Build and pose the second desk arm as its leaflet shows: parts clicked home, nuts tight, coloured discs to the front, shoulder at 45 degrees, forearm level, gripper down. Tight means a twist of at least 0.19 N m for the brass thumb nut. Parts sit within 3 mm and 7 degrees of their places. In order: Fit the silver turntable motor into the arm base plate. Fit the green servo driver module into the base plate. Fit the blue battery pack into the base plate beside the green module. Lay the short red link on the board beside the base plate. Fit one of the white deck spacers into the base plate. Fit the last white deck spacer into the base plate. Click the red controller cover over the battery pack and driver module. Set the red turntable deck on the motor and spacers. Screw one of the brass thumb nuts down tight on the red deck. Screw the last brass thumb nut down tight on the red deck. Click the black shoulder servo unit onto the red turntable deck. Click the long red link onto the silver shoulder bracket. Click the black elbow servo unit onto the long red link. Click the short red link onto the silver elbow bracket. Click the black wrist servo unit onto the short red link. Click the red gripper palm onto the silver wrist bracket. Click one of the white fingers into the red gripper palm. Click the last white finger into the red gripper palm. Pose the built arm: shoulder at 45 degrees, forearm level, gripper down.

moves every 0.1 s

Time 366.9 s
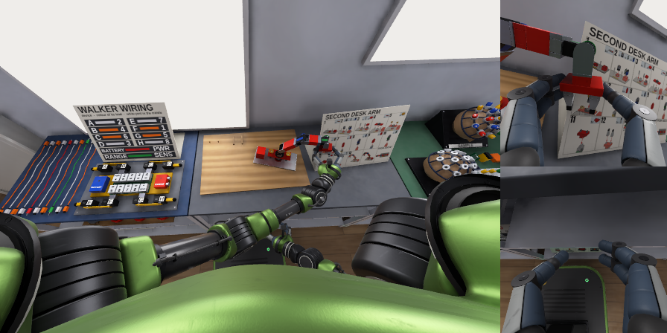C560 R531712287491575566599501513044t500469645i512530647m488530647e608621207 L584654362510502599597476491047t500531644i512466646m488467646e488638268

L497513500504501518500
L497510500503500514500
L498507500502500511500
L498504500502500507500
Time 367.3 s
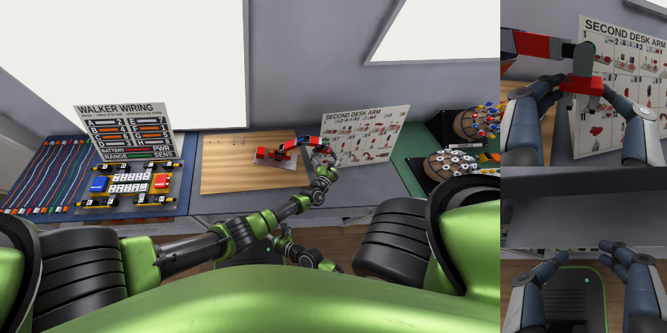C560 R531712286491575566599501513044t500469645i512530647m488530647e608621207 L584657362510501599599492490047t500531644i512466646m488467646e487638268

L498503500501500505500
hold
hold
hold
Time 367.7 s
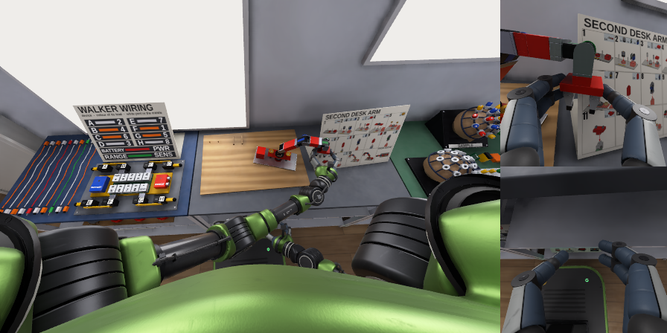C560 R531712287491575566599501513044t500469645i512530647m488530647e608621207 L584657363510500599599495490047t500531644i512467646m488467646e487638268

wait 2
L499500499500500501500
L499500499501500502500
L498501500501500504500
L498502500501500504500
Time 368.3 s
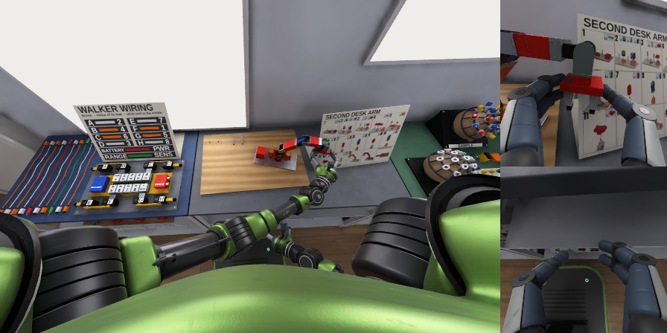C560 R531712286491575566599501513044t500469645i512530647m488530647e608621207 L583658362510500599599497490047t500531644i512467646m488467646e487638267

L498502500501500504500
L498501500501500504500
hold
hold
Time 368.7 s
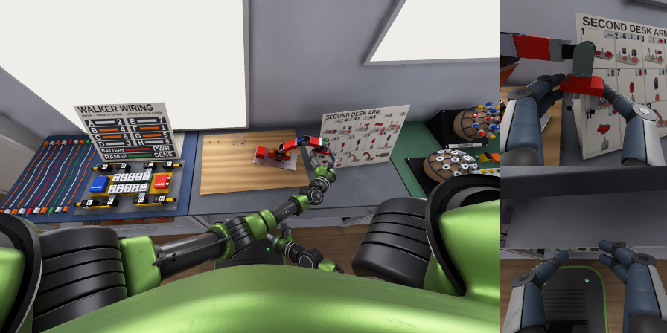C560 R531712287491575566599501513044t500469645i512530647m488530647e608621207 L583658363510499599599501490047t500531644i512466646m488467646e487639267

L499500499
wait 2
Lt500483496i500516497m500515497
Lt500499500i500501500m500501500
Lt500501500i500499500m500499500
Lt500502500i500497500m500498500
Lt500503500i500497500m500497500
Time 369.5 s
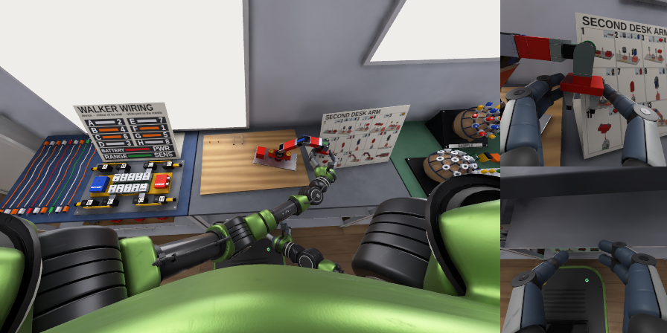C560 R531712287491575566599501513044t500469645i512530647m488530647e608621207 L583659363510499599599502490052t500534645i512464647m488465647e487639267

Lt500508500i500493500m500492500
Lt500515500i500488500m500487500
Li500490500
Lm500494500
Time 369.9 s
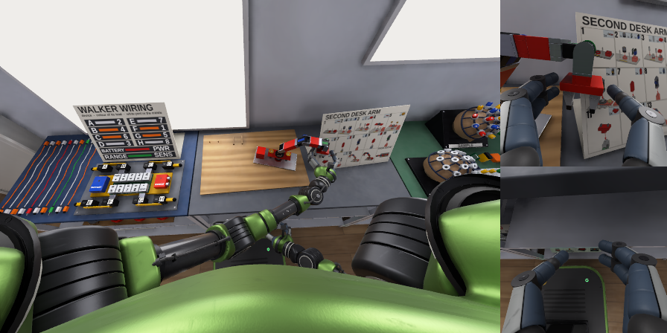C560 R531712286491575566599501513044t500469645i512530647m488530647e608621207 L583659363510500599599502490075t500546645i512454647m488454647e487639267

hold
Lt500501501
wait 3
L499499497
L498499492
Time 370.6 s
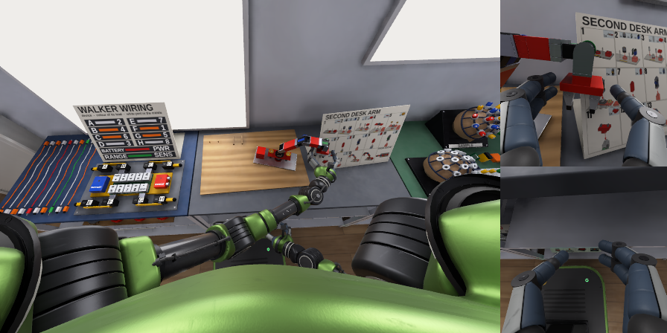C560 R531712286491575566599501513044t500469645i512530647m488530647e608621207 L583659362510499599599502490080t500549646i512452647m488452647e486639267

L497499484
L496500474
L496500464
L495500455501500499500
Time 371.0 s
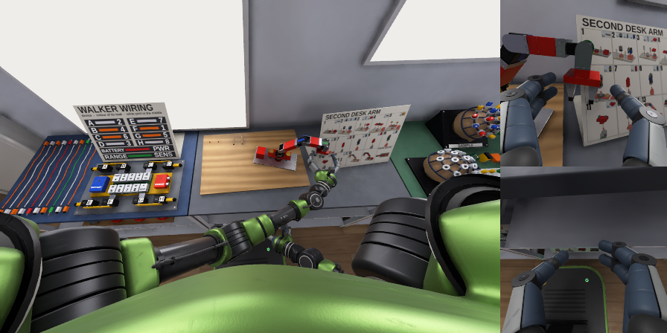C560 R531712286491575566599501513044t500469645i512530647m488530647e608621207 L582659356510500599599502490080t500549646i512452647m488452647e484641263

L494500453502499498500
L494499457502499498500
L495499465502499498500
L496499475
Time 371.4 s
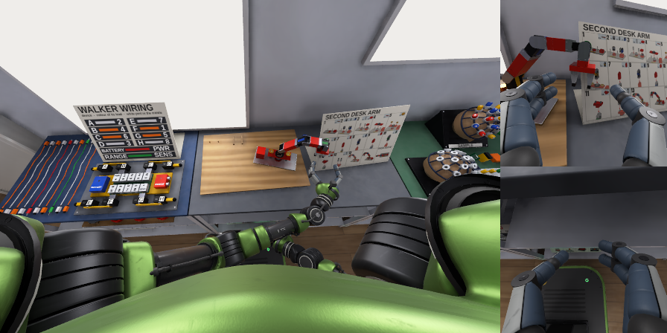C560 R531712287491575566599501513044t500469645i512530647m488530647e608621207 L581659342509498600600500491080t500549646i512452647m488452647e479645257

L498499484501500499500
hold
L499499496
hold
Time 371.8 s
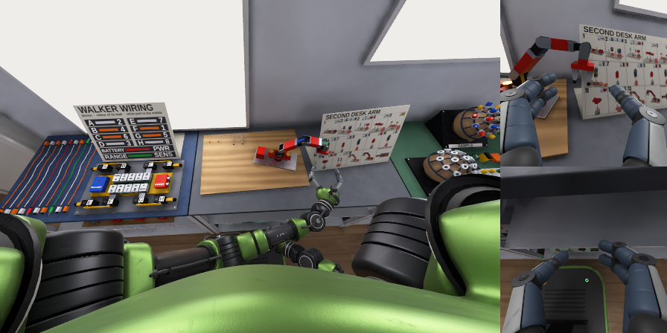C560 R531712287491575566599501513044t500469645i512530647m488530647e608621207 L580659338509497600600499491080t500549646i512452647m488452647e478646255

hold
hold
hold
hold
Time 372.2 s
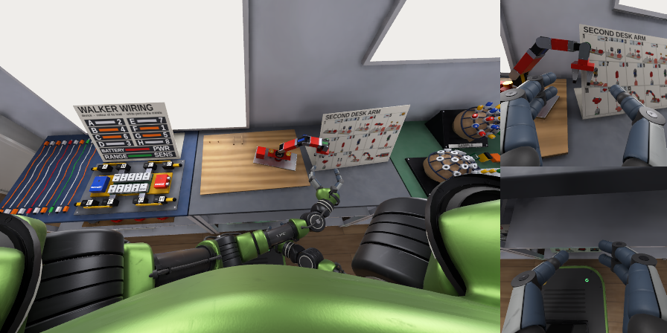C560 R531712287491575566599501513044t500469645i512530647m488530647e608621207 L580659338509497600600499491080t500549646i512452647m488452647e477646255

hold
hold
hold
hold
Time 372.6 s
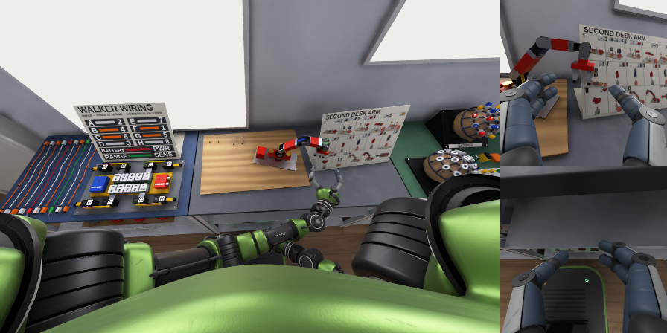C560 R531712287491575566599501513044t500469645i512530647m488530647e608621207 L580659338509497600600499491080t500549646i512452647m488452647e477646255

done
